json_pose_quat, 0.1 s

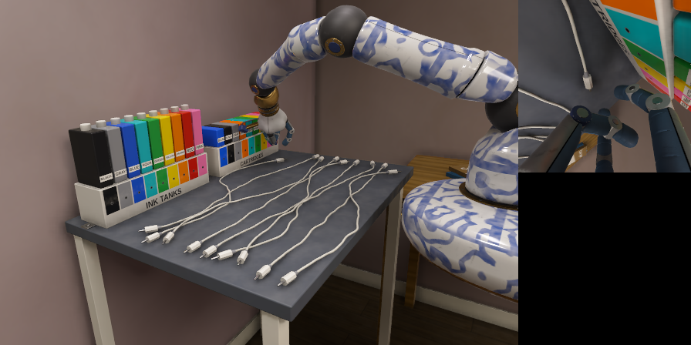R 693 -181 60, 18 -54 -82, 27 -78 57, 33, tips 0 29 103, 20 11 147, -20 11 146. Base. Camera 36 803 352, 57 -76 -31, -81 -59 -4
{"arm": {"position": [0.693, -0.181, 0.060], "rotation": [0.293, 0.942, 0.158, 0.048], "gripper": 0.033, "thumb": [0.000, 0.029, 0.103], "index": [0.020, 0.011, 0.147], "middle": [-0.020, 0.011, 0.146]}, "base": [0.000, 0.000, 0.000]}

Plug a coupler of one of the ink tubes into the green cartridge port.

{"arm": {"position": [0.690, -0.180, 0.047], "rotation": [0.300, 0.942, 0.146, 0.045], "gripper": 0.034, "middle": [-0.020, 0.010, 0.146]}}
